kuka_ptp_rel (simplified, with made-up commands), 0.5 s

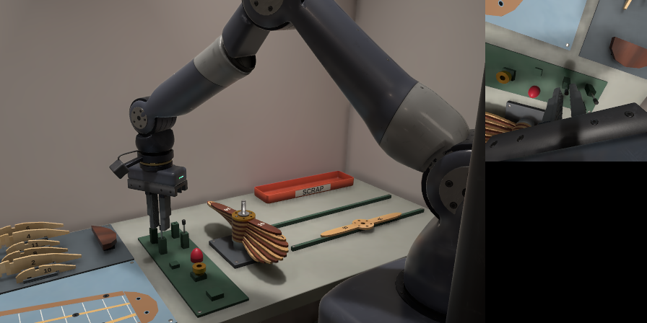R joints -28 56 67 0 58 83, 547 262 76, 0 0 -100, 82 57 0, 15. Torso joints 519. Base. Camera -277 539 476, 83 -47 -30, -50 -87 0

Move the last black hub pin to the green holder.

PTP_REL {A1 2.19, A2 -7.12, A3 3.48, A4 0.01, A5 3.63, A6 -2.19}
